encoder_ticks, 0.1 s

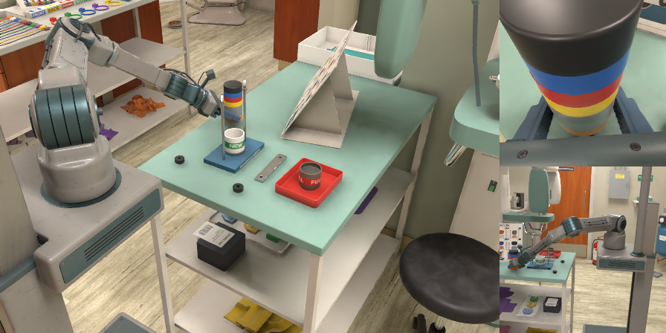R joints -52 84 -52 85 -24 12 110, 727 67 36, 63 -54 -56, -65 -76 1, 59. Torso joints 604. Base. Camera -455 -750 820, 69 44 -57, 54 -84 0
1455,3009,1460,3012,1778,2180,3300,59,604,0,0,2048

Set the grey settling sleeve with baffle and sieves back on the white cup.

1450,2996,1467,3020,1787,2208,3302,45,604,0,0,2048
